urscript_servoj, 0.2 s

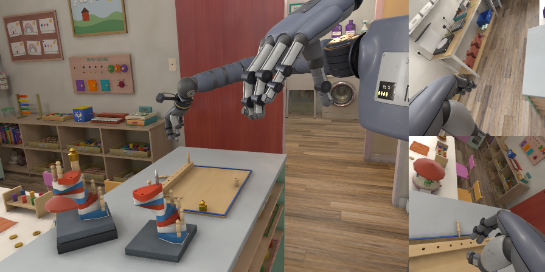R joints 70 79 -82 81 52 -73 85, 497 -645 211, -1 3 -100, 28 -96 -3, 20, tips 15 30 124, 23 64 125, 6 64 125, -10 40 66, -21 39 60. L joints 97 47 -67 114 72 -98 61, 519 178 464, 0 0 -100, -100 0 0, 96, tips 15 12 123, 21 -106 124, 4 -106 125, -13 -107 122, -28 -104 102. Torso joints 796. Base. Camera 760 546 541, -30 -92 -26, -95 32 -5
servoj([1.2272, 1.3723, -1.4225, 1.4072, 0.9101, -1.2661, 1.4850]) # right
rq_move(203) # right
set_thumb([0.015, 0.030, 0.124]) # right
set_index([0.023, 0.064, 0.125]) # right
set_middle([0.006, 0.064, 0.125]) # right
set_ring([-0.010, 0.040, 0.066]) # right
set_little([-0.021, 0.039, 0.060]) # right
servoj([1.6873, 0.8245, -1.1695, 1.9896, 1.2489, -1.7069, 1.0725]) # left
rq_move(0) # left
set_thumb([0.015, 0.012, 0.123]) # left
set_index([0.021, -0.106, 0.124]) # left
set_middle([0.004, -0.106, 0.125]) # left
set_ring([-0.013, -0.107, 0.122]) # left
set_little([-0.028, -0.104, 0.102]) # left
set_torso([0.796])
set_base([0.000, 0.000, 0.0000])

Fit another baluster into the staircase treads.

servoj([1.1802, 1.4109, -1.4225, 1.3220, 0.9257, -1.2033, 1.4816]) # right
set_thumb([0.015, 0.029, 0.125]) # right
set_index([0.024, 0.065, 0.125]) # right
set_middle([0.006, 0.064, 0.126]) # right
servoj([1.6870, 0.8240, -1.1701, 1.9886, 1.2480, -1.7066, 1.0719]) # left
